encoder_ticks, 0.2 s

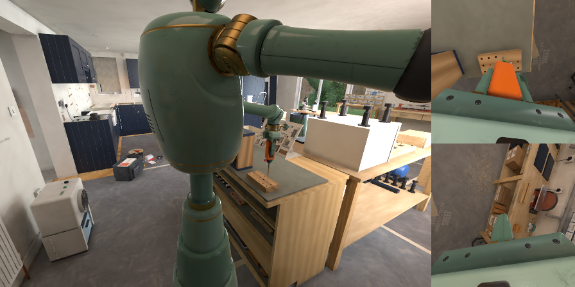R joints 53 71 -42 81 73 -97 -2, 491 -640 1329, 35 -50 -79, 47 -64 61, 0. L joints 54 16 -78 77 86 -99 69, 438 67 1069, 0 0 -100, -35 -93 0, 42. Torso joints 624. Base. Camera -235 -637 1431, 41 85 -32, 90 -43 -1
2648,2851,1572,2975,2882,947,2023,0,2660,2231,1157,2927,3029,919,2838,42,624,0,0,2048

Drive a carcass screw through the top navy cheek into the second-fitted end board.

2647,2852,1572,2976,2883,948,2023,0,2655,2230,1156,2922,3021,927,2832,32,624,0,0,2048
